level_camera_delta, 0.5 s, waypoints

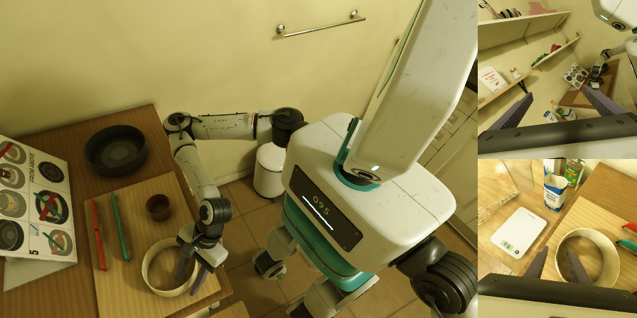R -116 794 213, -31 87 -38, -77 0 64, 48. L 260 401 -61, -94 7 33, 33 42 85, 128. Base. Camera 845, 2 77 64, 100 -3 0

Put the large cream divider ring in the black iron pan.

R500502500500500500459 L500500500 B500500500
